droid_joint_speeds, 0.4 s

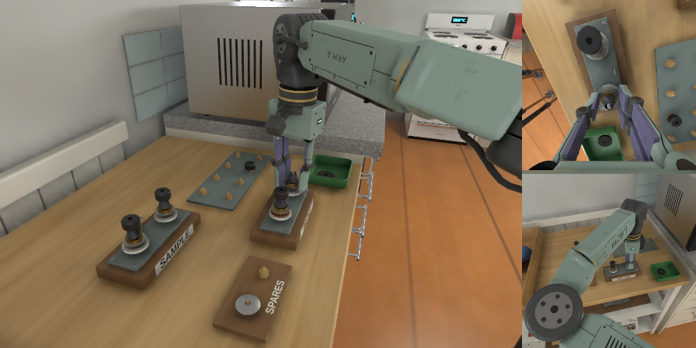R joints -55 109 82 104 70 93 -123, 700 -1 63, 0 0 -100, 95 -31 0, 30. Torso joints 599. Camera 620 544 369, 22 -85 -48, -97 -26 1

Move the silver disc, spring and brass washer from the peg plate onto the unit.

[0.00, -0.01, 0.01, 0.01, 0.01, -0.01, 0.00, 0.80, 0.000]
